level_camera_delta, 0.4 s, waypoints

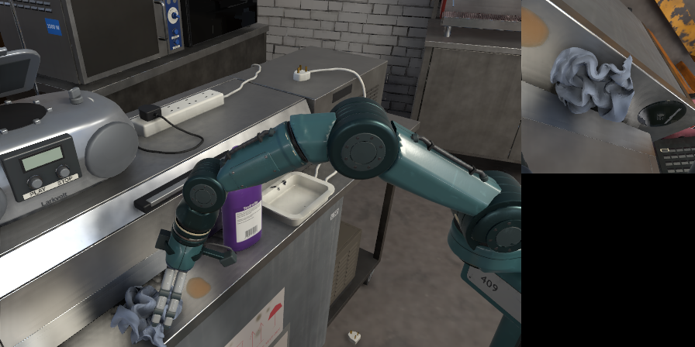R -162 553 525, -37 93 -1, 4 0 -100, 106, tips 0 -84 109, 10 83 110, -10 82 110. Camera 670, 0 52 85, 100 0 0

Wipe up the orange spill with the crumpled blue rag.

R494518505t500501501i500499501m500499501
